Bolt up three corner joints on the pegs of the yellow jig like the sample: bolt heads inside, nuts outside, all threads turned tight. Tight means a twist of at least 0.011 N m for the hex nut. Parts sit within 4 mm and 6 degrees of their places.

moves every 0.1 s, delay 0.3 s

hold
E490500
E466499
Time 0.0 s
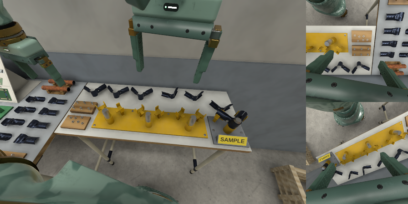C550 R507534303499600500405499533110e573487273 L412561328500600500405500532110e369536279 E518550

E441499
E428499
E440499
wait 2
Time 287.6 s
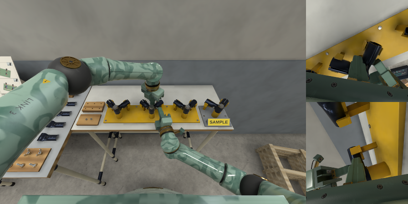C549 R510626349482507598491599491000e578607255 L499624355499600501577502436000e449541310 E500550

R501487502
R505492505
R506501506
R504507505
R501511502
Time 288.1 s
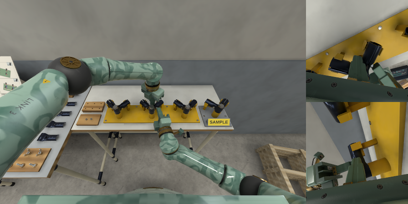C549 R508624348482508598490599490000e578607254 L500625355499600501577502436000e449541310 E500550

R498506499
R495496495
R497489498
R501487502
R504492505
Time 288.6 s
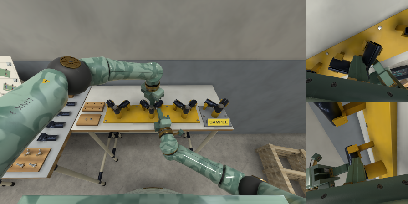C549 R509627348482507598491599491000e577607254 L499624354499600501577502436000e449541310 E500550

R504502505
R501508502
R497510497
R494505494
R494496494
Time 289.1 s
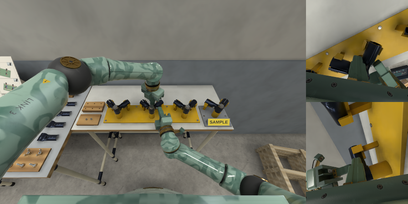C549 R510625349482507598491599491000e578607255 L500624354499600501577502436000e449541310 E500550

R496489497
R501487502 L502500495
R504492505
R505501505
R502507503
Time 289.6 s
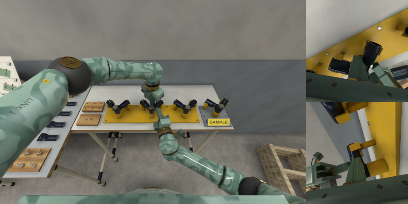C549 R508624348482508598491599490000e577608254 L500624354499600501577502436000e449541310 E500550

R498508499
R496504496
hold
hold
R498499498
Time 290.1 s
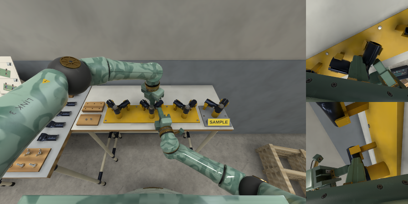C549 R509626349482507598491599491000e577607254 L499625354499600501577502436000e449541310 E500550

hold
R501498498
R502497495
R502496493500500500518
R500496495
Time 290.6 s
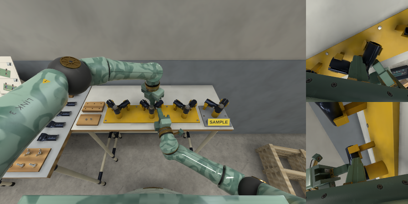C549 R509626348483507598490599491000e577608254 L500624354499600501577501436000e449541310 E500550

L503500494
hold
R500498498
L502500495
hold
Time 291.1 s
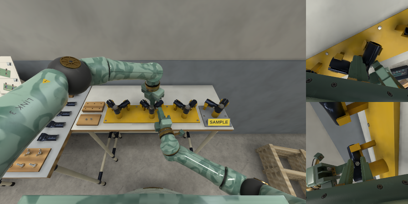C550 R509625347482508598491599491018e578608252 L500625354499600501577501436000e449541310 E500550

L503500494
hold
hold
hold
R500498504
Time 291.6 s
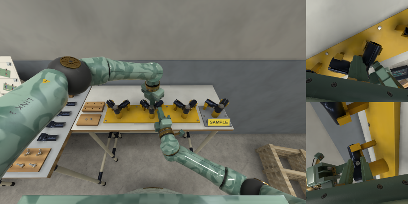C550 R509625347482508598490599491018e578608252 L500625354499600501577502436000e449541310 E500550

R500498508
R498496504
R497494498
R498493495
R499493496
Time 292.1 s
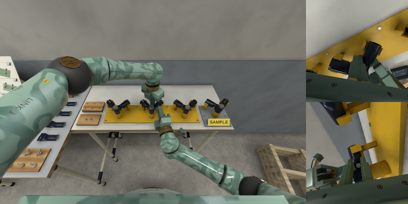C550 R509624349482508598490599491018e578607254 L500625354499600501577502436000e449541310 E500550

R500492498
R501490499
R502493496
R502500493
R502509495
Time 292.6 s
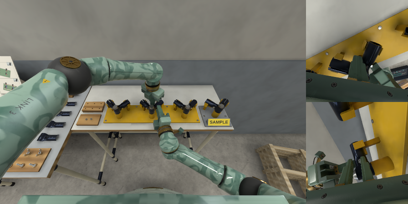C550 R508621348482508598491599490018e577608253 L500625354499600501577502436000e449541310 E500550

R502514500
R501509505
R501500507
R500495503
R498494498
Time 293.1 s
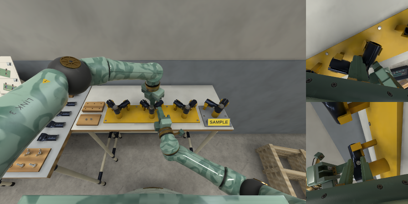C550 R509625347482508598490599491018e578608252 L500625354499600501577502436000e449541310 E500550

R497494496
R498493496
R500491498
R501490499
R502493496
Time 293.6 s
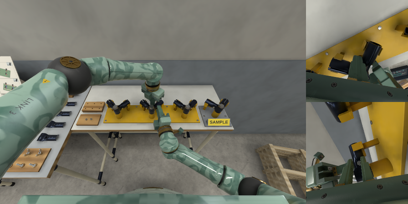C550 R508623348482508598491599490019e577608253 L500625354499600501577502436000e449541310 E500550

R502500493
R502509495
R502514500e500499503
R501509505
R501500507
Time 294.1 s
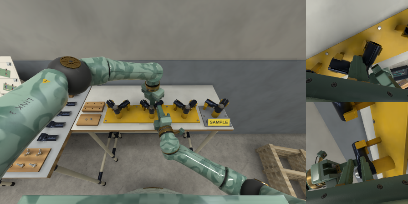C550 R508621347482508598490599491018e578608252 L500625354499600501577502436000e449541310 E500550

R499495503
R498494498
R498494496
R498493496
R500491498
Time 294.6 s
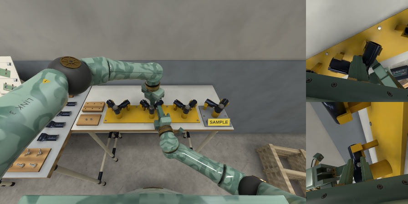C550 R509624349482508598490599491018e577607254 L500625354499600501577502436000e449541310 E500550

R501490499
R502493497
R502501493
R502509494
R502513500
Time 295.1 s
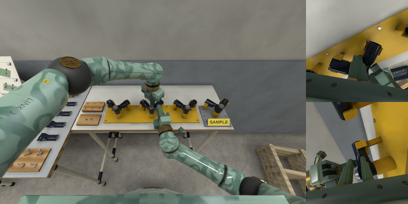C550 R508621348482508598491599490018e577607254 L500625354499600501577502436000e449541310 E500550

R501509505
R501501507
R500495503
R498493498
R497494496
